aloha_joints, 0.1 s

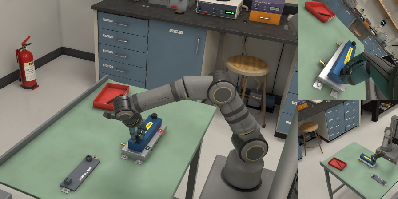R joints -30 25 -6 88 -27 89 129, 455 82 82, 1 1 -100, -17 -99 -1, 18, tips 13 23 105, 18 54 105, 3 53 105. Torso joints 467. Base. Camera 43 1015 842, 32 -80 -50, -92 -40 5
[-0.516, 0.436, -0.105, 1.537, -0.477, 1.552, 2.259, 0.22, 0.013, 0.023, 0.105, 0.018, 0.054, 0.105, 0.003, 0.053, 0.105, 0.467, 0.000, 0.000, 0.000]

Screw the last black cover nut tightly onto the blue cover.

[-0.483, 0.580, -0.157, 1.328, -0.294, 1.763, 2.511, 0.03, 0.015, 0.035, 0.102, 0.017, 0.047, 0.103, 0.003, 0.052, 0.104, 0.467, 0.000, 0.000, 0.000]
